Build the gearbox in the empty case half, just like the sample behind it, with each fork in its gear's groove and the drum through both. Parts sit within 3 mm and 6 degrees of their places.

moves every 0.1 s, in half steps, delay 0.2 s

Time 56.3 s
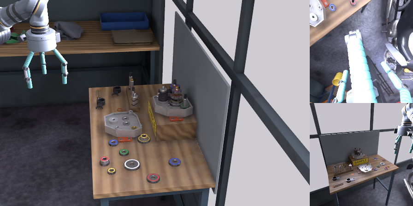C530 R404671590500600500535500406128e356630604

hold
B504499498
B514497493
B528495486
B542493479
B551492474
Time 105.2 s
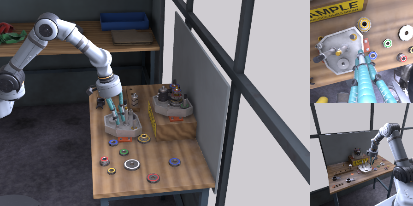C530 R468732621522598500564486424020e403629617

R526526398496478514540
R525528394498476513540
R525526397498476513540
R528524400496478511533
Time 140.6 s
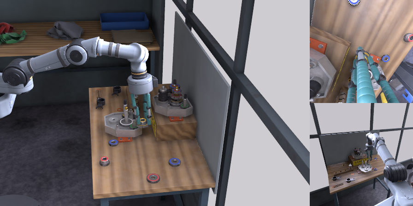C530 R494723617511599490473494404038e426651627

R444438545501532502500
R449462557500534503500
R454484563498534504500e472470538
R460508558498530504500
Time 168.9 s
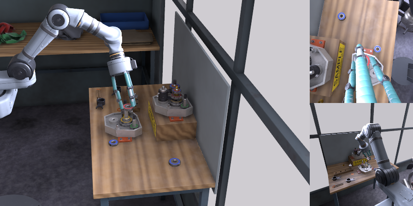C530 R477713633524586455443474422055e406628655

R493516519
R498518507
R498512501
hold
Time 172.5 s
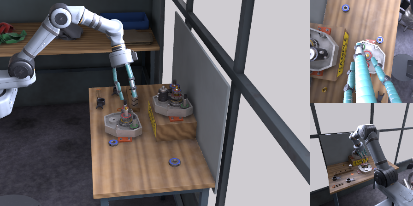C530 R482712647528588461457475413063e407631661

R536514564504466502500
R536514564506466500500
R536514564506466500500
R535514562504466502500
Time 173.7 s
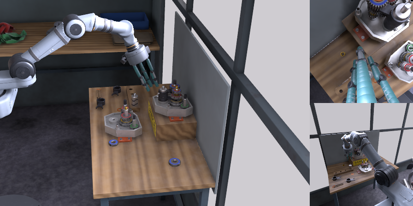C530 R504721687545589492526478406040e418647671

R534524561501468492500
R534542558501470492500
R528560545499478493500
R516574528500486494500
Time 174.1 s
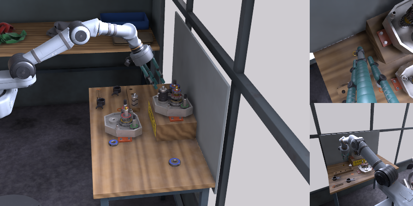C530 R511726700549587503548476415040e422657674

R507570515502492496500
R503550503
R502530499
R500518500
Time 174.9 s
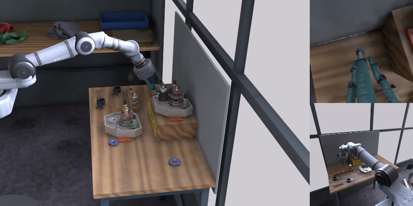C530 R515744706552585508555474420040e425666676

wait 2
R504512499
R508524501
R508528501
R507524502
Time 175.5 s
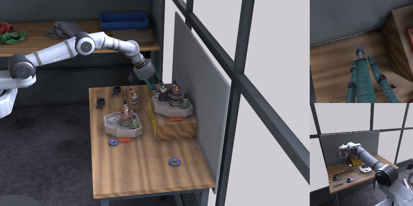C530 R515745705552585508554474420040e425669676

R504516502
R504510502
hold
R501502502
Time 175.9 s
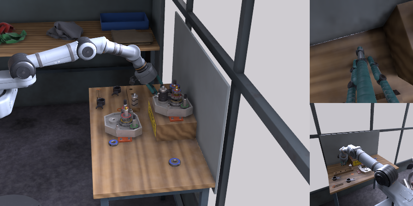C530 R517750706552585508554474420040e426673676

hold
R500500500500500500481
hold
hold
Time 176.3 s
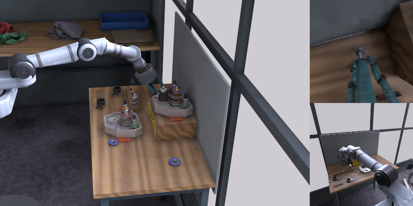C530 R517750706552585508554474420040e426674676

hold
hold
hold
hold
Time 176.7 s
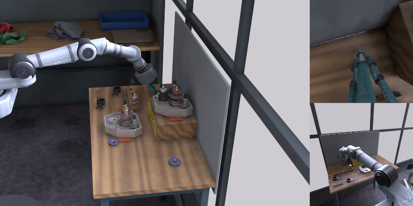C530 R517750706552585508554474420029e426674676

hold
R500488500
R500466500
R495438494
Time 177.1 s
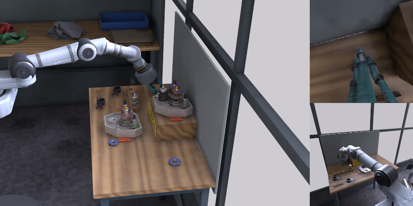C530 R517750706552585508554474420028e426673676

R490414485500498500500
R480412467498492501500
R466424445500486503500
R455446426500484503500
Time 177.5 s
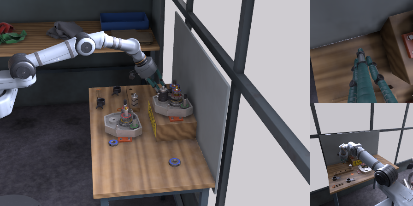C530 R516735704552585509556474421028e423659672

R447462414500482503500
R445474411500480506500
R443478409500480506500
R443480409500480503500
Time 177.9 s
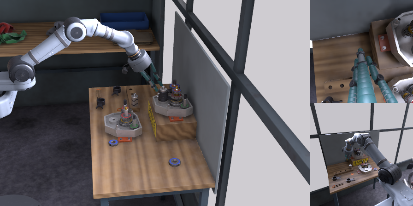C530 R506724688551585514565473429028e416639655

R445480411500480503500
R445480411500478503500
R447480411501478502500
R446478409501480502500
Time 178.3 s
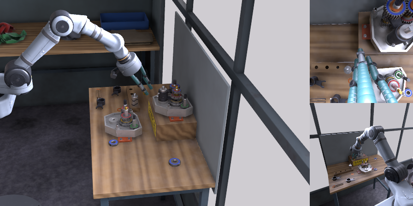C530 R492719666547586522576474441028e406629637

R445478408501480502500
R447480416501480502500
R456486427503482500500
R469500448500486500500
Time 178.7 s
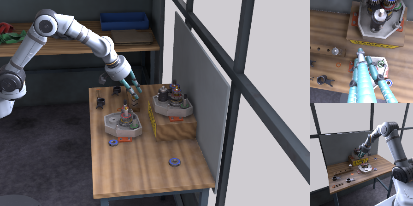C530 R480714647543585529584474452028e396625619

R482516470500492500500
R492524488
R499518496
R500508500
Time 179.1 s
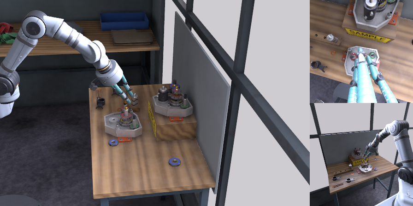C530 R476716639542585532587474458028e393625613

hold
hold
R500500500
hold
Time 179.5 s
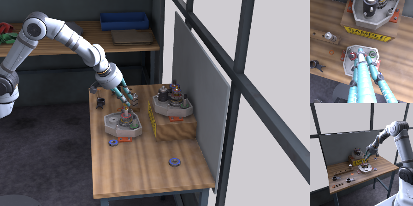C530 R475717639542585532587474458028e394625613

hold
R500504500
R500512500
R500520500
R500526500
R502528499
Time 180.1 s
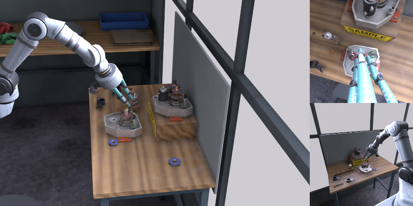C530 R476720639541585532587474458028e395626612

R499532498
R499534498502500499500
R500534500
R500526500
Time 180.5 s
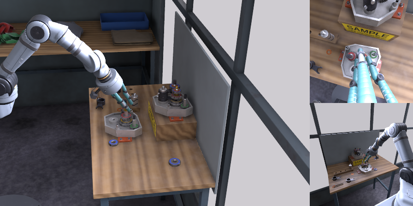C530 R476727639542585532587474458028e397629612

R500514500
R500506500
hold
hold
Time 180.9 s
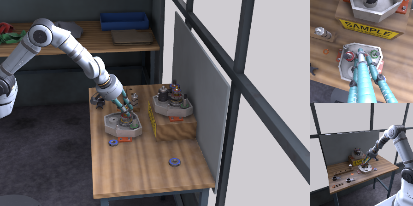C530 R476730639542585533587473458028e399631611

R500502500500500500510
R500502500500500500508
hold
hold
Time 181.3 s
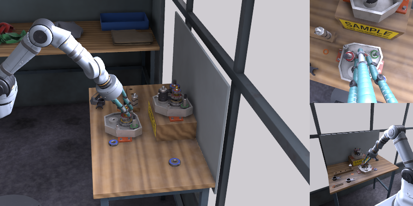C530 R476730639542585533587474458032e399631611

R500488500
R500468500
R503444497500502500500
R511426488497506500500
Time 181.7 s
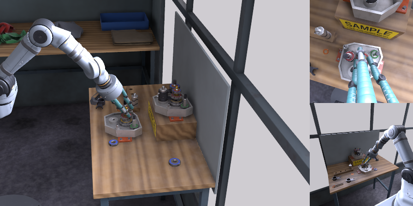C530 R476728639542585533587473458036e397630611

R525434474496512498500
R540466455495518497500
R553496439493524495528
R561516432492526494500
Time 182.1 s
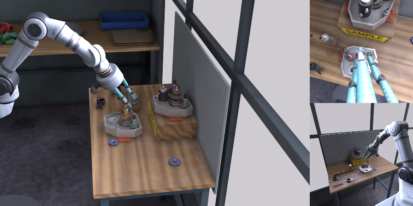C530 R480715633546585527583471451036e395625612

R561524432492528491500
R562524431492528488500
R562524428492528488500
R565526426495528488500
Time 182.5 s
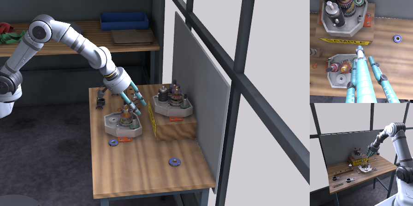C530 R493719619554583513570464438057e402629612

R564528427498528489500
R566528423501528489500
R567528422504528489500
R567530422508526491500
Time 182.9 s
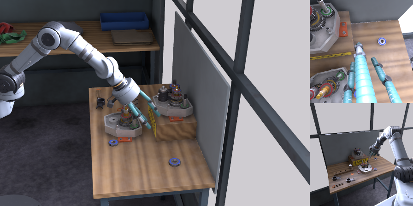C530 R505724605560580501555459427064e411637609

R567530424510524494500
R564532424513522494500
R556538436512520495500
R542550451510514497500
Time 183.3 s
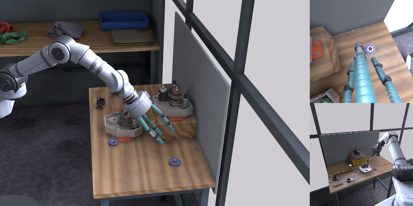C530 R520730588564577495539463416064e421652603

R526550475506508498500
R512540487
R504526499
R500516500
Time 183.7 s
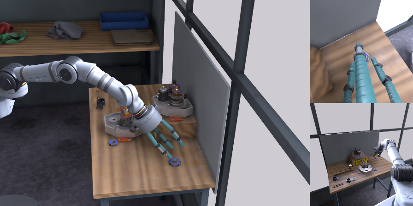C530 R527741579564577494530468410064e426667599

R500508500
hold
hold
hold
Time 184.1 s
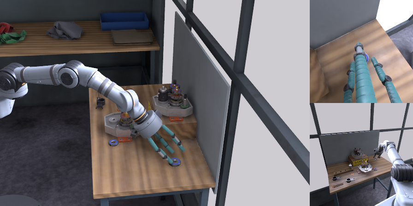C530 R527743578564576494530467410064e426668599

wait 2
R506510500
R510522499
R511526501
R510520499
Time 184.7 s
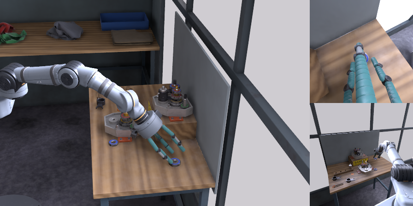C530 R528745579564576494530468410064e427672599

R506514498
R503508497
R503504500
hold
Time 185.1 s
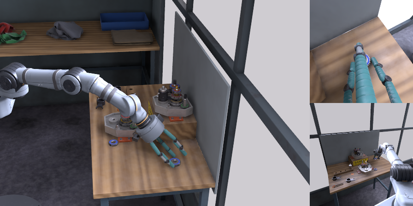C530 R530749578564576494530467410064e428677600

hold
R500500500500500500481
hold
R500500500
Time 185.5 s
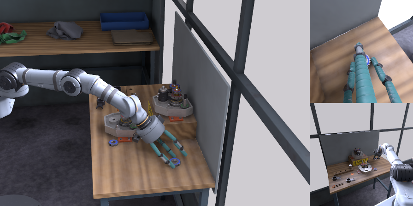C530 R530749578564576494530468410062e428677600

hold
hold
hold
R500496500
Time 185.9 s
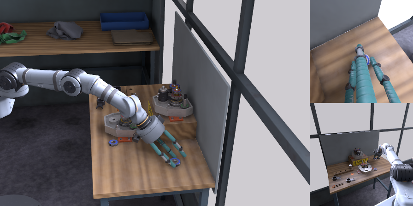C530 R530749578564576494530467410054e428677600

R498478501
R495458507502502499500
R478452524503504500500
R458454544506504500500
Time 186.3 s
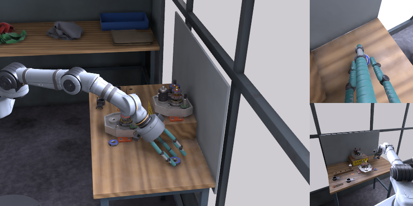C530 R530745579565576494529468410053e427672600

R443458559506506500500
R432462566507508502500
R432466571507508502500
R432466571507510502500
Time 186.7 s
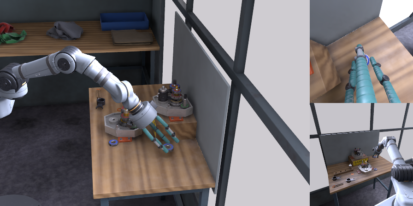C530 R519735591565576494524471407053e421650606

R433466573505510503500
R437464575503510503500
R445468571500510503500
R448472568500510503500
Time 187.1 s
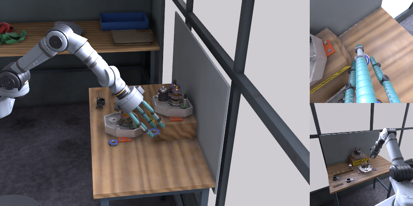C530 R503726608564576491517475405053e412634619

R451476560498510504500
R456476553497510503500e458486596
R455476552497510503500
R455476555496510501500
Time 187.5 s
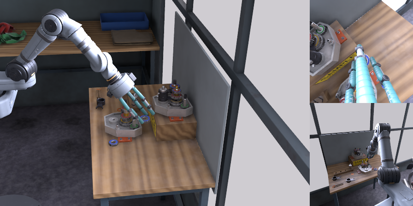C530 R495721620563577487512474404053e404627638

R450468564494512502500e434508601
R442464571493516504500e426504598
R442460571491516502500e429504587
R448466563493514501500e436502570
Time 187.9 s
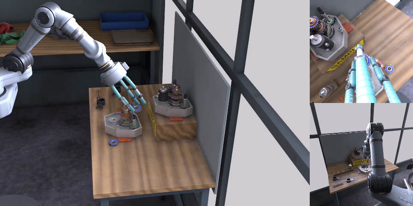C530 R484715635561577481505472404053e391627658

R456476553496512501500
R469490540496510501500
R484508524
R493520511
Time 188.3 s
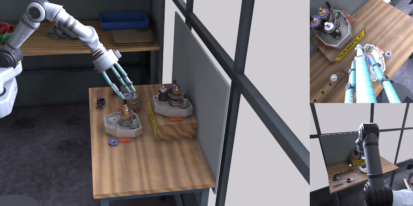C530 R474710648558577472497468405053e379627670

R500516503
R499508498
hold
hold
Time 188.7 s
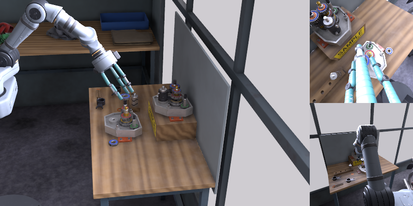C530 R474713648558577472496468405053e379628672

hold
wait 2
R501504502
R503510500
R503520500
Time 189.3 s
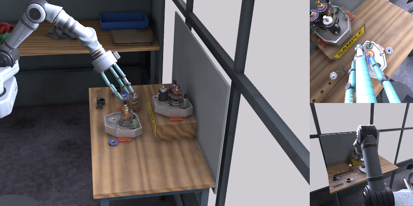C530 R474714649558577472496468405053e380629672

R500526500
R500528500499500498500
R498528501
R498528501
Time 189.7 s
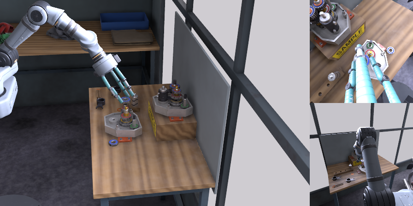C530 R474719649558576471496468405053e381632672

R499528498
R499524498
R500518500
R500510500
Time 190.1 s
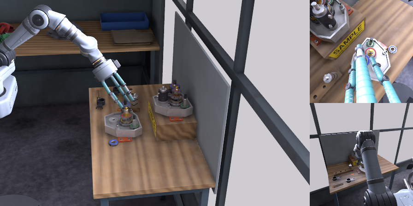C530 R474725649558576471496467406053e382636672

hold
hold
R500502500501500502510
R500502500501500502507
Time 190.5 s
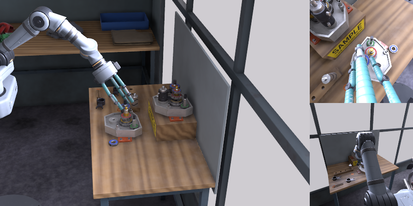C530 R474726649558576471496467406053e382637672

hold
hold
R500486500
R500466500
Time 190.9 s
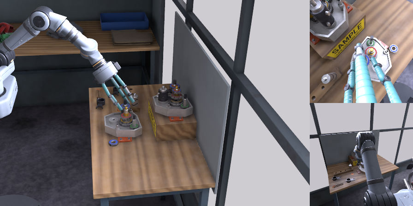C530 R474726649558577472496468405061e383637672

R499446496498500501500
R497430490500498506500
R495436475502496511500
R490464458507496520500
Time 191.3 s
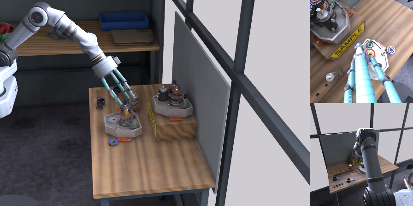C530 R474715648557577472497467406061e381629671

R487494448508494528500
R483516441510490531500
R482528436512488532490
R481530435512488532500
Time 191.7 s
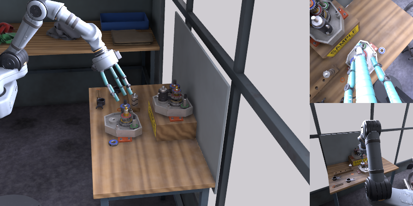C530 R471712638543588478507472404061e386623661

R481530435513490534500
R482528436513490534500
R481532435513488531500
R479540436513488528500
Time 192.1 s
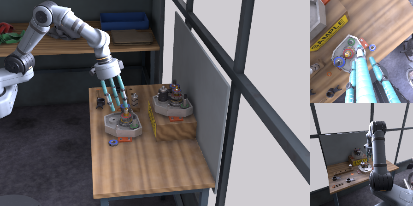C530 R466719622519598491522487403051e398626646

R483556443512490526500
R488578458510492521500
R494588474505496512500
R497580490501498504500
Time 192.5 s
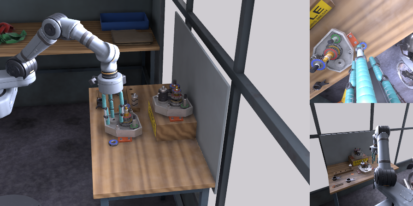C530 R463733611501600500530500405051e410635631

R496562498
R500544500
R500526500
R500514500
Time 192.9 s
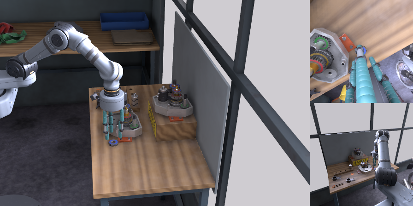C530 R463745610500600500530500405050e415642628

R500506500
hold
hold
R500508500e501510504
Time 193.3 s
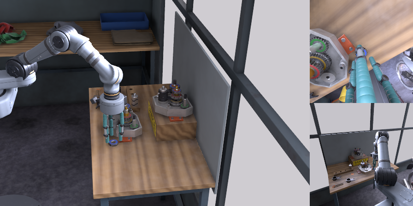C530 R463747610500600500530500405051e415643628

R502518499
R501524502
R500524500
R500516500
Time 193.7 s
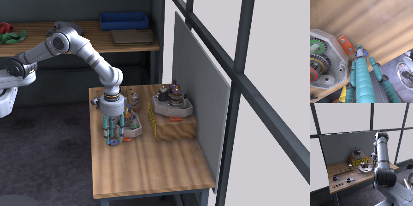C530 R463750610500600500530500405051e416645628

R500508500500500500478
hold
hold
hold
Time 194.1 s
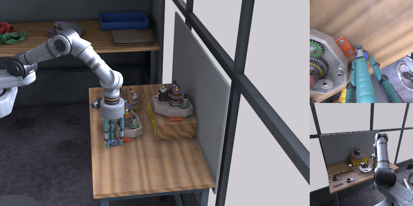C530 R463752610500600500530500405038e417646628

hold
hold
R500496500
R500478500
